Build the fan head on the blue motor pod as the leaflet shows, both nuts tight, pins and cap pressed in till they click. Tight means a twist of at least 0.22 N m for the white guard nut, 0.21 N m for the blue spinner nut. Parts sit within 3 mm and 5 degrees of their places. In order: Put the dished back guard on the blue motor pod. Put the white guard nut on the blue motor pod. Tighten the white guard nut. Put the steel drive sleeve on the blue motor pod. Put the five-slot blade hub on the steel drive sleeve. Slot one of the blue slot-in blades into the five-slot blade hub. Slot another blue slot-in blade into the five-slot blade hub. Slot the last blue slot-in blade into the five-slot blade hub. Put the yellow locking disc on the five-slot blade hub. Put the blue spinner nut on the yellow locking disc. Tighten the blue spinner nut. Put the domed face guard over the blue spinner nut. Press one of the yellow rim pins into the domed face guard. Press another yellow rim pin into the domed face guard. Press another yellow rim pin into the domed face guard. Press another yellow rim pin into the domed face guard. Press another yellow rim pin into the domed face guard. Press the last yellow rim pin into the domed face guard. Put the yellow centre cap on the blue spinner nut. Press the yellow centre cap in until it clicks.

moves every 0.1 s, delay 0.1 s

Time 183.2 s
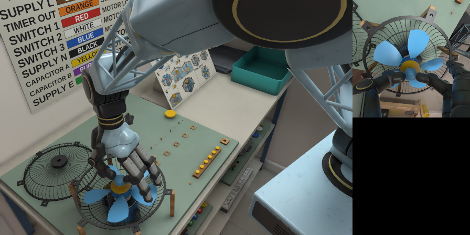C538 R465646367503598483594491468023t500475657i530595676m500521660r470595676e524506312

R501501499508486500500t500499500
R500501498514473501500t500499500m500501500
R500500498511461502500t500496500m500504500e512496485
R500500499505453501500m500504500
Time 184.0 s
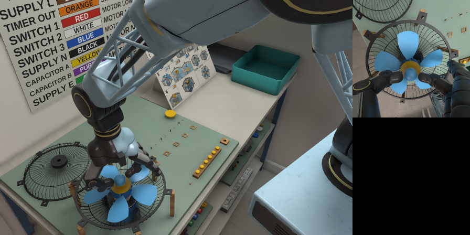C538 R466647367504600502578496563033t500470657i530600674m500526660r470600674e530501312

R500499501500449501500i500516489r500518487e508486522
R500499500500450500500i500514490r500513490
R500500500500451500500i500511492r500508494
R500500500500451500500
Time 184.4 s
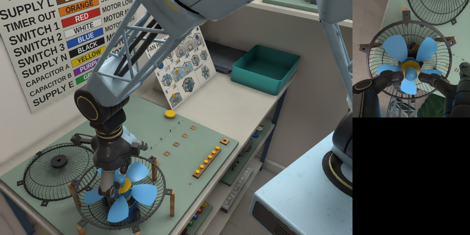C538 R465647367501600505513495599032t500471658i530621660m500526660r470622660e533495322

R501500500499451500500i500502498
R501499500499452500500
R500499500500452500500i500502498r500501499
R500500500500451500500i500503497
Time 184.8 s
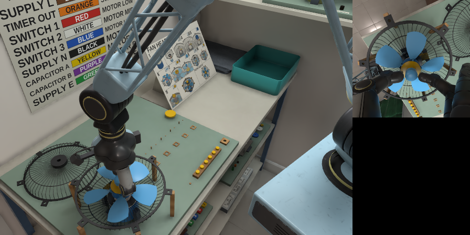C538 R465647367497600504444495583032t500471658i530622659m500526660r470623658e536490334

R500500500499451500500r500502498
R501500501499452500500e505496526
R501500501500453500500
R500499500500453500500
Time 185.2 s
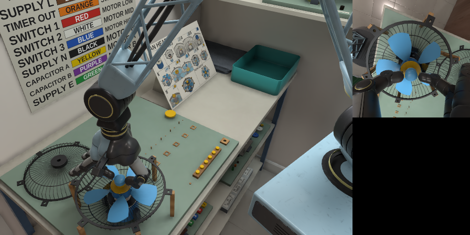C538 R465647367495600501403495524032t500471658i530622659m500526660r470623659e538488346

R500499500499452500500
R500500501499452500500
R501500500499452500500
R500500500500451500500
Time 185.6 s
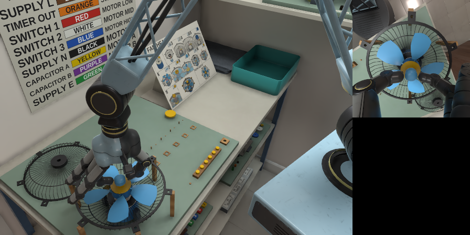C538 R465646367495600497411495454032t500471658i530622659m500526660r470623659e539487357

R500500501500451500500e500502522
R500500500500451500500
R500500500499450500500
R500500501499450500500
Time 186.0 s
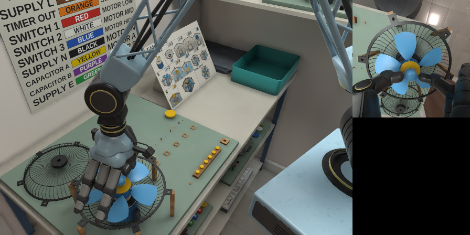C538 R465646367498600495466495406032t500471658i530622659m500526660r470623659e539488367

R500500501500450500500
R501500499500449500500e499505518
R500500499500448500500
R500500501500447500500
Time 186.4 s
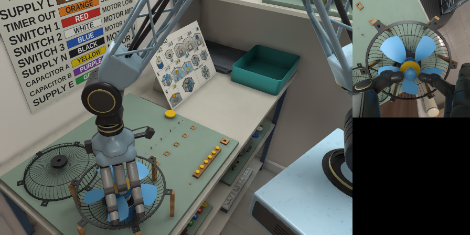C538 R466646367502600495541495409032t500471658i530622659m500526660r470623659e539490377

R500500501500446500500
R501500500500447500500
R500500500500453500500
R500500500500462500500e499505512
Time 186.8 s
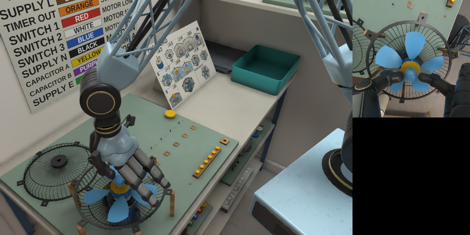C538 R466646368505600499594495465032t500471658i530622659m500526660r470623659e539493386

R500500500500476500500
hold
hold
hold
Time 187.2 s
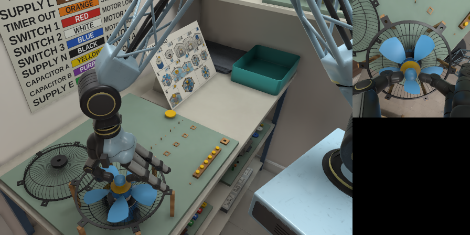C538 R466646368505600500600495494032t500471658i530622659m500526660r470623659e538494390

R500501500t500502500i500503497m500497500r500502498
R500502500500500500500t500505500m500495500
Rm500495500
Rt500499500i500503497m500495500
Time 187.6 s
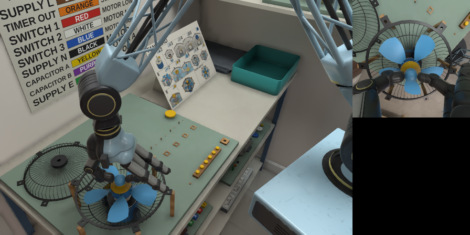C538 R466647368505600500600495493027t500474658i530622660m500523660r470622659e538494390

Rt500502498i500502498m500493496r500501499
R501500500500502500500t500508496i500498501m500486492r500498502
R500500500500513500500t500513494i500495504m500480489r500494505
R500500500500527500500i500493505m500482491r500492506
R500500500500541500500t500513494i500495504m500481491r500492506
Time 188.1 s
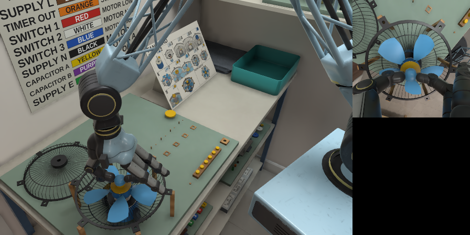C538 R466647368505600500599495486023t500474657i530616665m500521659r470619662e538494389

R500500500500550500500i500497502r500494504
R500500500500554500500r500498501
R500500500500554500500i500499500e500493477
R500500500500553500500
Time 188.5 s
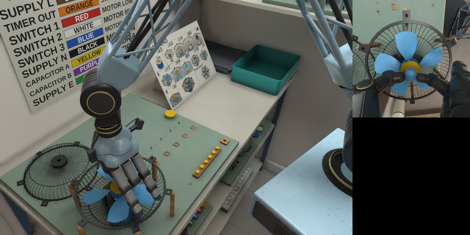C538 R466647367503600496567495426022t500475657i530607671m500521659r470606672e538492382

R500501500500552500500
R501501500500551500500
R501501500500551500500
R501501500500550500500
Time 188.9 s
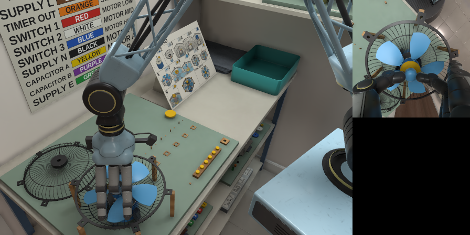C538 R465647367500600495495495400022t500475657i530602674m500521659r470603673e539489373

R501501500500549500500e499497474
R501501500500549500500r500504497
R501501500500549500500
R501501500500549500500
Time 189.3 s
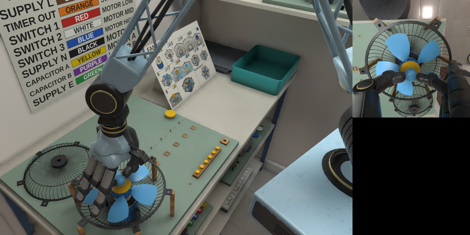C538 R465647367496600496422494437022t500475657i530602674m500521659r470602674e539487360

R501501500500549499500
R501501500500549499500
R501501500500549500500
R501501500500549500500
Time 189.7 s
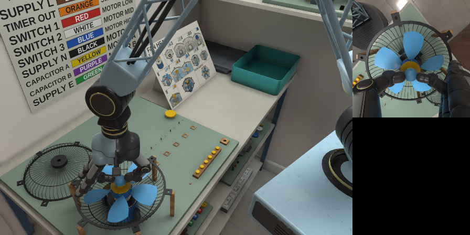C538 R465647367495600499400495496022t500475657i530602674m500521659r470601674e538487353

R501501500500549500500e495504468
R501501500501549499500
R501501499501549499500
R501501499500549500500
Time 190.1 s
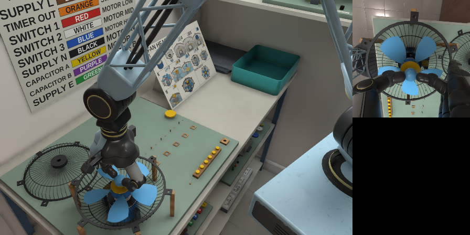C538 R465647368496600502424495565022t500475657i530602674m500521659r470601674e536489340

R501501499500548500500
R501502499500548500500
R501502499500549499500
R501502500500549499500
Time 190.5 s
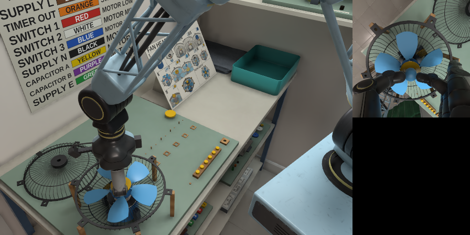C538 R465647367498600504486496599022t500475657i530602674m500521659r470601674e535492329

R501502499501549499500e492515470
R501502499501550500500
R501502499500551500500
R501502500500551500500e491518474
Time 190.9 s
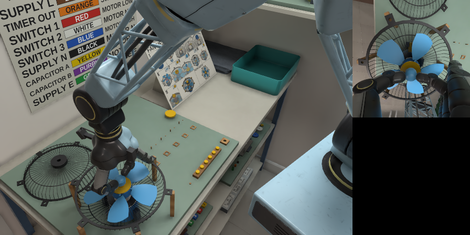C538 R465647367502600503557496582022t500475657i530602674m500521659r470601674e532498317

R501502499500551500500
R501502499500550500500
R500502500500549499500m500482491
R500502500500544499500e492518481
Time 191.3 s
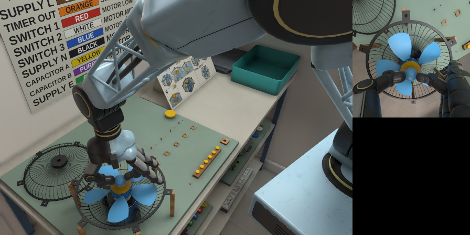C538 R465647367504600500598496520022t500475658i530602674m500521659r470601674e529504307

R500502499500536500500
R501502500500522500500
R501502500
hold
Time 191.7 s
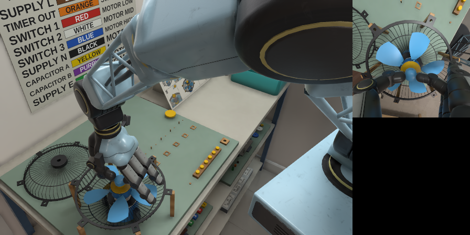C538 R465647367504600498595495468022t500475657i530602674m500521659r470601674e527510301

hold
Rt500508496i500504498m500488495r500504498
R501501500t500501499i500501500m500498499r500501500
Rt500499500m500500501
Rm500501500
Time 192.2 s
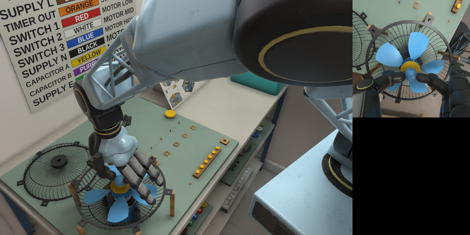C538 R465647367504600498594495467023t500475657i530603673m500521659r470603673e527510301

R500501500500500500500t500499500m500501500
Rt500499500m500501500
Rt500496500i500506497m500504500r500506497
Rt500496500m500504500
hold
